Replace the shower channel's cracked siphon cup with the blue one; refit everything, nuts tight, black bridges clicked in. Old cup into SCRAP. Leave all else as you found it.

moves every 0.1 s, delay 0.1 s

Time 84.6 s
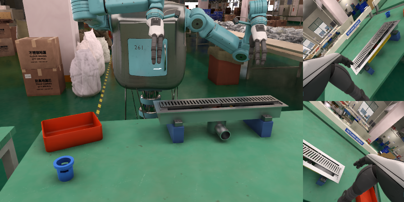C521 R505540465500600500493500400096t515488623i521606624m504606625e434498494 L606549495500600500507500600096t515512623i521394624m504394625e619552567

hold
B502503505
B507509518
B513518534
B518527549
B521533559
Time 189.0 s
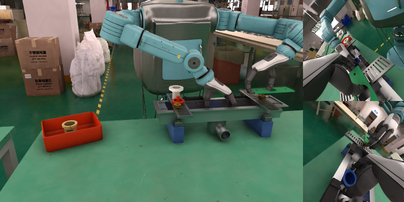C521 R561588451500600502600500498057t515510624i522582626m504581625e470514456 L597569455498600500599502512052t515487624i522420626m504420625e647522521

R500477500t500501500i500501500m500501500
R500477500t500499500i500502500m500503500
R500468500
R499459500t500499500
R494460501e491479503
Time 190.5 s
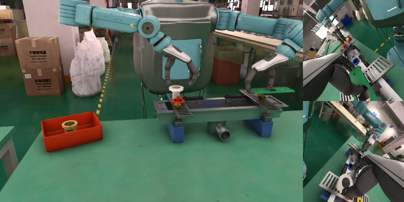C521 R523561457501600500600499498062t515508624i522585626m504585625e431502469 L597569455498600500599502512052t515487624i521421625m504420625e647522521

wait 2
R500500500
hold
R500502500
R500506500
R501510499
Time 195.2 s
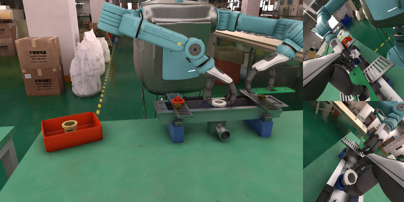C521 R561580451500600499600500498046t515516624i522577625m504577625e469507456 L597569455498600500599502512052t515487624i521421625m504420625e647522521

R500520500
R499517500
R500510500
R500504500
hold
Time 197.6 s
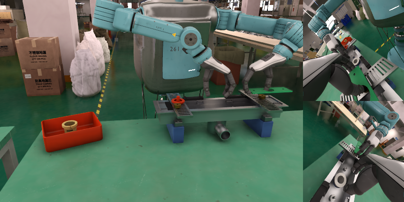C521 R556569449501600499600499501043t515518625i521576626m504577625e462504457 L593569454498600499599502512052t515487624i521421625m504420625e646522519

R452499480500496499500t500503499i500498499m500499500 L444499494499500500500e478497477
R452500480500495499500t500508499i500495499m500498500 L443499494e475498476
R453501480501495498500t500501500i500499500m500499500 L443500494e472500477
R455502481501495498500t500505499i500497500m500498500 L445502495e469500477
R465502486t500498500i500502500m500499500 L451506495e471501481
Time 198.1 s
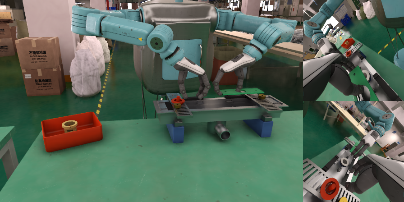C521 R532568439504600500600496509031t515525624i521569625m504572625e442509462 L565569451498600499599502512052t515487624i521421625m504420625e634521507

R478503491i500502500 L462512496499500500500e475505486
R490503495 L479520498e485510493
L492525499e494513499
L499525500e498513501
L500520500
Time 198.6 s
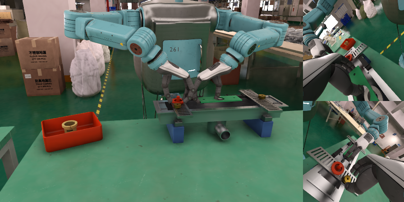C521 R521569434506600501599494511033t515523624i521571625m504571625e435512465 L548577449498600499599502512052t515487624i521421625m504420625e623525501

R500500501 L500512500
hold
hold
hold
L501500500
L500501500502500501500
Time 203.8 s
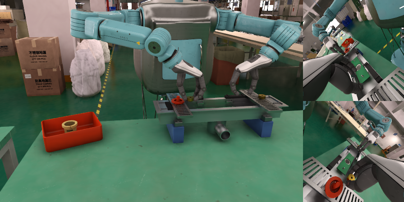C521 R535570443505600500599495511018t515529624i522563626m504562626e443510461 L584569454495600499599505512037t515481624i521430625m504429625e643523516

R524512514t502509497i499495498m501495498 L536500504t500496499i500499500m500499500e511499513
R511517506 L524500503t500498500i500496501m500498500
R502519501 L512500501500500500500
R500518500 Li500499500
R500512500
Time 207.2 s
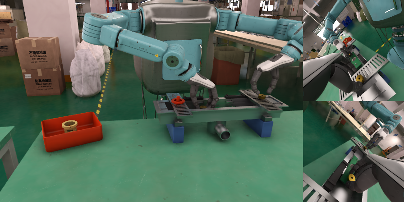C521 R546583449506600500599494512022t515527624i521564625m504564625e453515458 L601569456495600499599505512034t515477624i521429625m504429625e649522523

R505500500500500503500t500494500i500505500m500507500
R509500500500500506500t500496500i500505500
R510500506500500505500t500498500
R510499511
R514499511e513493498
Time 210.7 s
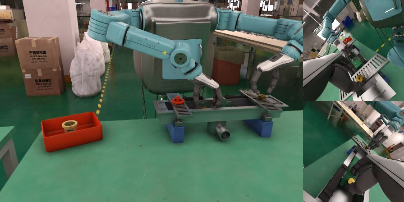C521 R549583452500600500599500512038t517518625i521571625m504571625e459512457 L601569456495600499599505512034t515477624i521429625m504429625e649522523

R517500501t500507499
R515500492t498507499
R509500486t496505499
R502500482t493503499
R492500482t493500500
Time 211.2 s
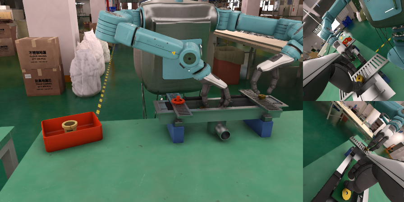C521 R556583450500600500599500512029t520527624i521571625m504571625e465513456 L601569456495600499599505512034t515477624i521429625m504429625e649522523

R482501484t493496500
R476502493t498495501e480499503
R475503508t502501500i500496499m500497499e477495504
R481502514500494500500t504511498i500491498m501494499e483498503
R490501510501484501500t506518495i499485497m501492498
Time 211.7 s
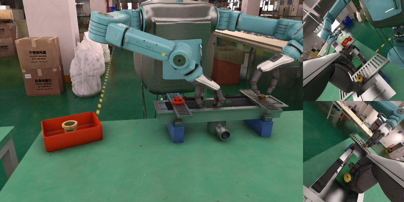C521 R548583447500600499599500513021t509533622i521568625m504569625e459514457 L601570455495600499599505512034t515477624i521429625m504429625e649522523

R496501507501477501500t507490503i500502501m500500501
R498501507501474500500t508484504
R498501506501478500500t509493503m500498501
Rt508497501
Rt502501500m500495500
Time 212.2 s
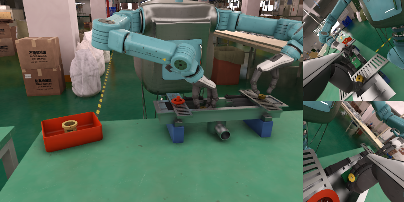C521 R546584449500600500588500547024t514527624i521568625m504565625e460519457 L601569456495600499599505512034t515477624i521429625m504429625e649522523

R500500500i500501500m500495500
Rt501501500m499500500
Rt502513497i500493498m500498498
Rt503522493i499487496m500495497
Rt502517495i499491498m500495498
R501500500500506500500t502517495i500492498m500494498
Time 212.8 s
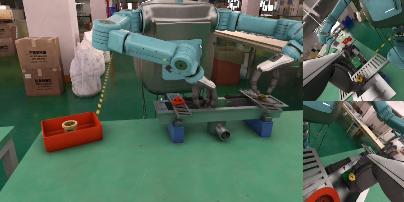C521 R546584449500600500588500548018t515531623i521564624m504563625e461520457 L601569456495600499599505512034t515477624i521429625m504429625e649522523

R501500500500519500500t502520493i500490497m501493497
R501500500500529500500t502523492i500488497m501492497e486482502
R500500500500532500500t503521492i499490497
R500500499500532500500t505520493i499492497m500493497
R500500499500531500500t508523492i498490497m500491497e497483501
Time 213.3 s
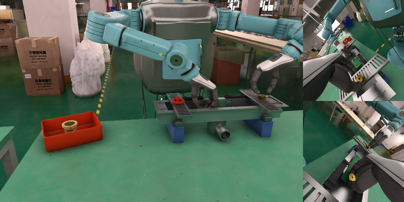C521 R546584449500600500600500510017t510531623i522562624m504563625e456514457 L601569456495600499599505512034t515477624i521429625m504429625e649522523

R500500498500531500500t510527490i498488496m500489496e496497501
R500500498500532500500
R500500497500527500500t512527489m500488495
R500500497500516500500
hold
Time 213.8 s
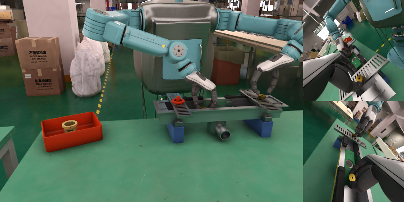C521 R546584449500600500592500462016t508531623i521562624m504563625e455512458 L601569456495600499599505512034t515477624i521429625m504429625e649522523

Rt515527489i499488495
L500500500
Rt513522492i499490496m501491496
Rt505509498i499496499m500497499 L500504500
R499499498t500499500i499500500m500501500 L500509500
Rt500499500i500501500 L500512500
Rt501499500i500502500m500501500 L500512499
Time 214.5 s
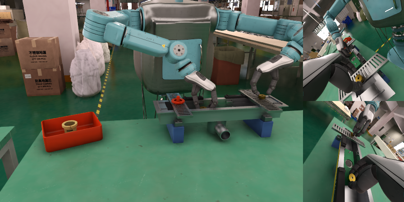C521 R546584449500600500592500460018t507530623i522563624m504564625e454513458 L601571456495600499599505512034t515477624i521429625m504429625e649523523

Rt501498500i500503500m500502500 L500508499
Rt501497500m500503500
Ri499502500m500502500
Rt500499500 Lt500498500i500502500m500502500
Lt500495500i500504500m500505500
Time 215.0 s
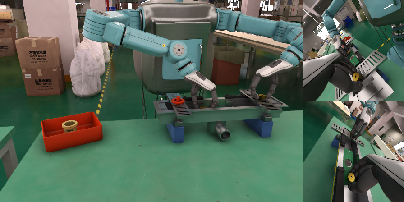C521 R546583449500600500591500459025t507527623i522566624m504567625e454512458 L601574456495600499599505512034t515477624i521429625m504429625e648525523

Rt503499501i500500501 Li500504500
Rt505499501m500501500 Lt500496500i500504500m500505500
Rt506499501i500500501 Lt499496500i500504500m500505500
Lt499496500i500504500m500505500
Rt503500500i500501500 Lt500501500i500499500m500505500
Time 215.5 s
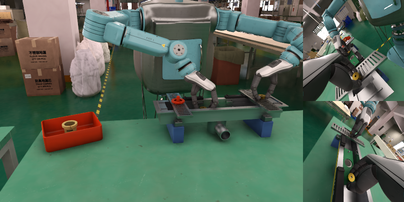C521 R546584449500600500591500459027t512526624i521567625m504568625e454512458 L601574456495600499599505512022t515472624i521434625m504435625e648525523

Li500499500m500505500
Rt501500500 Lt501495498i500503499m500501499
Lt500488498i500507499m500500499
R500499500 Lt500491498i500505499
R500492500 Li500505499m500502499
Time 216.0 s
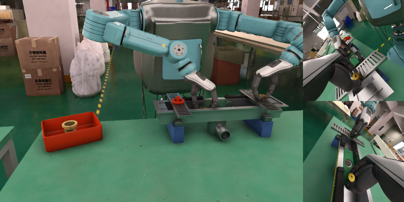C521 R546584449500600500591500459027t515526624i521568625m504568625e454513458 L601574456495600499599505512019t515471624i521435625m504438625e648525523

R500483500t500502500i500498500m500498500 Lt501492498i499506498m500503499
R499472500t501502500i500499500m500499500 Lt501491498i499507498
R497466500499500499500t501506499i500497499m500498499
R485470499499499498500t500499500i500501500m500501500 Lt501490498
R470480498499499498500t500503500i500498500m500499500e467489513
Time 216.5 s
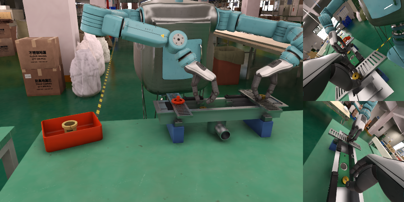C521 R546573449501600500591499459023t515528624i521566625m504567625e452507459 L601574456495600499599505512019t515471624i521436625m504438625e648525523

R457489496499499498500t500507498i500495499m500497499e457495519 L499494500
R453496496499499498500t501511497i500492498m500496499e453500524 L498489500t501490497i500507498m501503499
R460500497t500498501i500502501m500501501e462502522 L488488498t500489497
R472501499500500499500t500499501i500501501m500501501 L475492497
R486502499t499493502i500504501 L462498496i500508498
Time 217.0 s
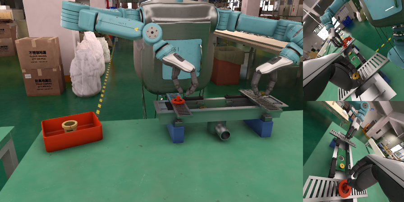C521 R526567447505600498592495460012t516536622i521561624m504564624e432505468 L599571455495600499599505512019t515470624i521436625m504438625e648523522

L454500495t501489497m500504498
R500500500 L453503495500500501500i499508498e483500481
L459506496
L473511497t502487496i499509497
R500500500 L487517499
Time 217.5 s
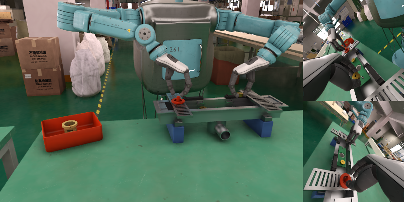C521 R522568447505600498592495460021t515529624i521565625m504565625e428505470 L578572453495600499599506512018t514470624i521436625m504438625e641524513

L497519499
L500518500
L500511500
hold
hold
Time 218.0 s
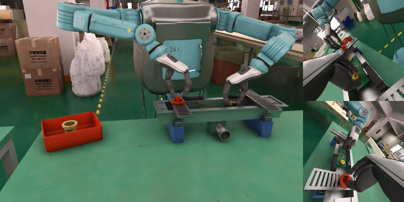C521 R522568447505600498592495460021t515529624i521565625m504565625e428505470 L574580452494600499599506512018t515470624i521436625m504438625e638528512

L501502500
L502504499
L502505499
L500504499
L500502499
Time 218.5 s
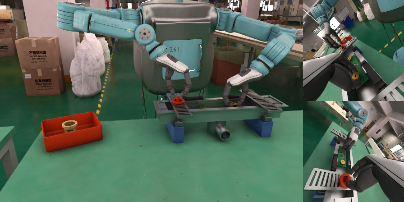C521 R522568447505600498592495460021t515529624i521565625m504565625e428505470 L575581452494600499599506512018t515470624i521436625m504438625e638529513

L501501500
L501500501
hold
L500500501
L499500501
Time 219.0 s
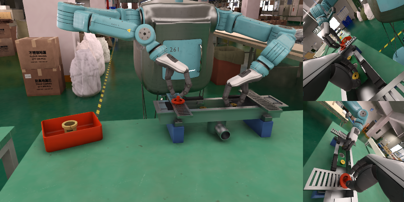C521 R522568447505600498592495460021t515529624i521565625m504565625e428505470 L575582452494600499599506512018t515470624i521436625m504438625e638529513

hold
L498500500
hold
L499500499
L500502499
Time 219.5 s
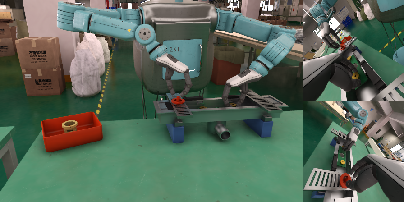C521 R522568447505600498592495460021t515529624i521565625m504565625e428505470 L575582452494600499599506512018t515470624i521436625m504438625e638529513

L501504500
L501504500
hold
hold
L500501500t501491497i500507498m500502499
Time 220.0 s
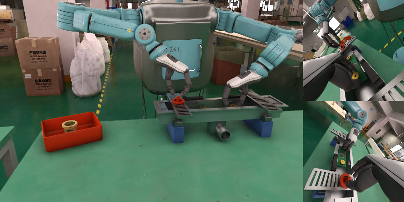C521 R522568447505600498592495460021t515529624i521565625m504565625e428505470 L575583452494600499599506512019t515471624i522436625m504438625e638530513

L500502500t500497500i500502500m500501500
Lt500501500i500499500m500499500
Lt500501500i500499500
L500501500t500502500i500498500m500498500
L499500500t500502500i500497500m500497500
L495500500500500497500t500506500i500494500m500492500
L490499498501500494500t500505500i500496500
L489499493e488491487
L489499488500500498500
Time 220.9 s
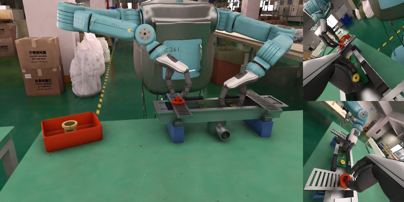C521 R522568447505600498592495460021t515529624i521565625m504565625e428505470 L572583452499600500599501512035t515480625i522429625m504430625e636529511

L486499489
L482499495t500494499
L482499505t502492499
L487500513t505492499
L495500518t508493500
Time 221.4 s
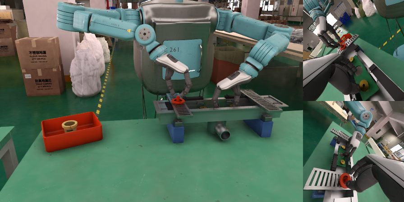C521 R522568447505600498592495460021t515529624i521565625m504565625e428505470 L565583449500600499599500512035t509479624i522429625m504429625e631528506

L505500517t509498501
L514501512t506502501
L518502505t503505501
L517502496t500507501
L514501488t498508501
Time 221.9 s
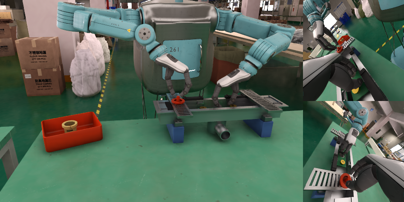C521 R522568447505600498592495460021t515529624i521565625m504565625e428505470 L569583455500600500599500512028t521472623i522429625m504429625e636528510

L505500483t495507501
L497500482t492504501
L487501488t491499500
L482501495t493494499e488497491
L482501504t497492499
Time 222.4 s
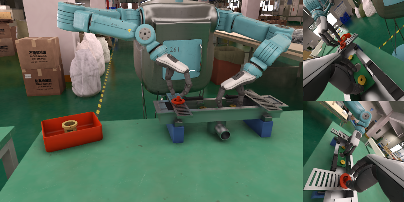C521 R523568447505600498592495460021t515529624i521565625m504565625e428505470 L569583448500600500599500512042t512486625i522429625m504429625e632528507

L487500512t502491499
L495500517t506492500
L504501518t509495500
L514501513t509501501
L519502505t507505501
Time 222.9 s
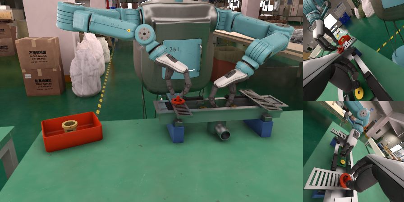C521 R522568447505600498592495460021t515529624i521565625m504565625e428505470 L565583454500600500599500512026t513470623i522429625m504429625e633527508

L518502495t503509502
L515502489t499510502
L509501490t495510502
Lt492507501
Lt491503500
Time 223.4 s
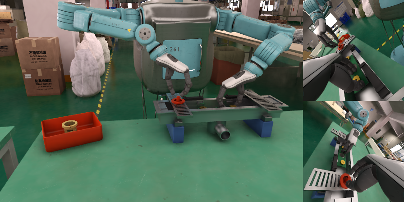C521 R523568447505600498592495460021t515529624i521565625m504565625e428505470 L572583452500600500599500512036t521480625i522429625m504429625e636528510

Lt492500499
Lt494498499
Lt496497499
Lt498496499
Lt499496500
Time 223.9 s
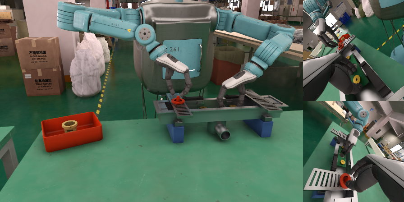C521 R522568447505600498592495460021t515529624i521565625m504565625e428505470 L572583452500600500599500512038t513482624i522429625m504429625e636528510

L499500498t500495500
L497500492
L493500488t501495499
L488500490t501494499
L485500496t502493499
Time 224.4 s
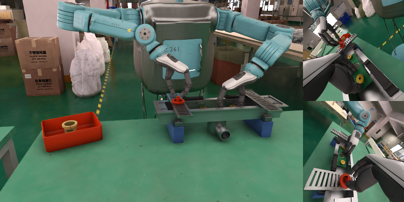C521 R522568447505600498592495460021t515529624i521565625m504565625e428505470 L571583449500600500599500512037t512481624i522429625m504429625e633528508

L483500502
L486500508t505494500
L491500513t505496500e505497502
L498501515t505499500e509496505
L506501514t505502501
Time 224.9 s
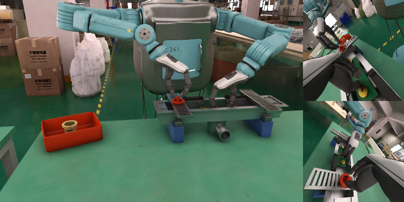C521 R522568447505600498592495460021t515529624i521565625m504565625e428505470 L564583451500600500599500512028t514472624i522429625m504429625e631528507

L512500512t503504501
L518501509t502506501
L521501503t498503501
L520501493t497497500i499503500m500501500
L515501487500495500500t498488497i499508498m500503499
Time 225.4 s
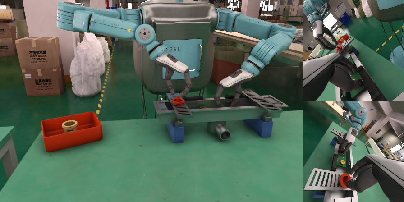C521 R522568447505600498592495460021t515529624i521565625m504565625e428505470 L572583455500600500599500512030t518474624i522429625m504429625e638527512

L508501490500481500500t499485496i499511498m500505499
L503501495500468499500t498491497i500506498m500503499e514490511
L500500497500463499500t497494499i500502500m500501500e515485511
L500500497499468500500t497498500i500500501m500499501
L500500497499482501500t497505501i500496501m500497501
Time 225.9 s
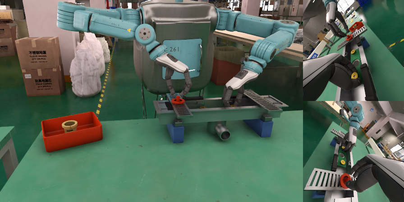C521 R522568447505600498592495460021t515529624i521565625m504565625e428505470 L575584453501600501585499553019t518468623i521436624m504433624e642524515

hold
hold
Lt498496499i500501500m500501500
Lt499486496i499509498m500505499
Lt501475491i499515495m500508497
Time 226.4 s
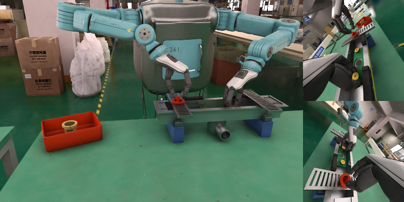C521 R522568447505600498592495460021t515529624i521565625m504565625e428505470 L575584452500600500579500561024t517471624i521433625m504431625e643523516

Lt502472489i499516494m500508497
L499500499500504500500t502473489i499517494m500506498
L499500499500516500500
L499500499499527500500
L499500499499532500500
